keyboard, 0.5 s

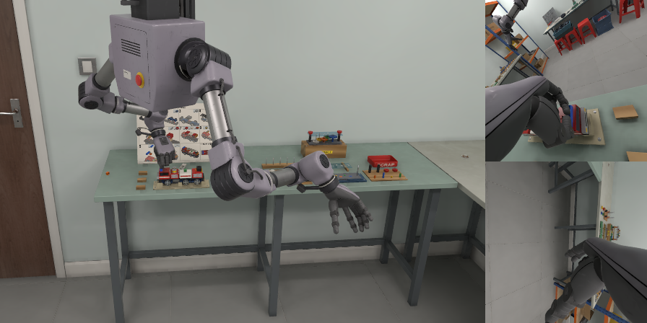R 336 742 1243, 20 76 -62, 74 30 61, 96, tips 15 -12 123, 26 105 124, 5 106 125, -16 106 122, -40 102 103. L -337 846 1908, 0 100 0, -53 0 85, 0, tips 16 -35 108, 21 -50 109, 5 -43 74, -11 -40 66, -27 -37 59. Base. Camera 934, 1 39 92, 100 -2 0

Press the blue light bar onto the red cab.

L> a1 f16 w1 thumb 0 -3 0 index 0 1 0
